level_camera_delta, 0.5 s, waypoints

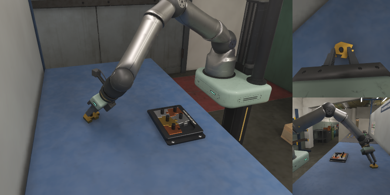R -209 477 780, -58 74 34, 50 0 87, 33. Base. Camera 517, 0 47 88, 100 0 0

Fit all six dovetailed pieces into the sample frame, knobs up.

R493509504500500500500 B500499500
